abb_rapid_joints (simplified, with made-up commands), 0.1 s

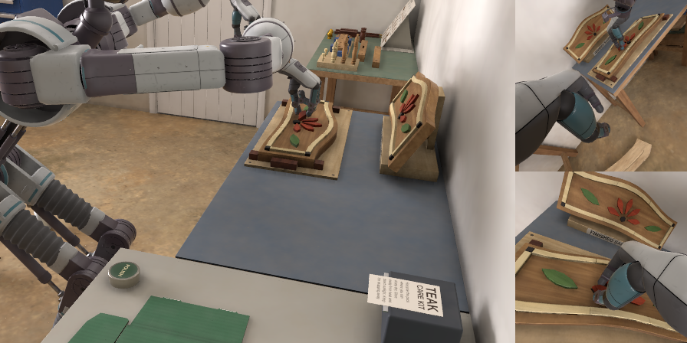R joints 132 -6 -94 88 60 -96 115, 698 320 61, 3 10 -99, 94 -33 0, 4, tips 22 42 154, 23 77 155, 8 55 85. L joints 149 111 -87 104 109 -85 -34, 454 681 176, 0 0 -100, -86 51 0, 13, tips 21 -34 153, 23 -81 155, 9 -54 93. Torso joints 275. Camera 721 -1272 609, -9 89 -44, 99 12 6
T_ROB_R: MoveAbsJ [132.3,-6.0,-93.7,88.3,60.2,-95.9,114.7], v10, fine, tool0;
T_ROB_R: g_MoveTo 4.0;
T_ROB_R: Set_thumb [22.1,41.5,153.7];
T_ROB_R: Set_index [23.4,76.9,155.1];
T_ROB_R: Set_middle [8.5,54.8,84.6];
T_ROB_L: MoveAbsJ [149.3,111.0,-87.3,104.4,109.4,-84.8,-34.0], v10, fine, tool0;
T_ROB_L: g_MoveTo 13.0;
T_ROB_L: Set_thumb [21.5,-34.3,153.3];
T_ROB_L: Set_index [22.9,-81.4,154.8];
T_ROB_L: Set_middle [8.9,-54.0,93.2];
Set_torso [274.9];

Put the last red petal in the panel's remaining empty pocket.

T_ROB_R: g_MoveTo 1.1;
T_ROB_R: Set_thumb [22.1,42.5,153.7];
T_ROB_R: Set_index [23.5,75.9,155.1];
T_ROB_R: Set_middle [8.3,54.9,84.5];
T_ROB_L: Set_thumb [21.5,-34.4,153.3];
T_ROB_L: Set_index [22.5,-81.7,154.7];
T_ROB_L: Set_middle [8.8,-54.0,93.3];
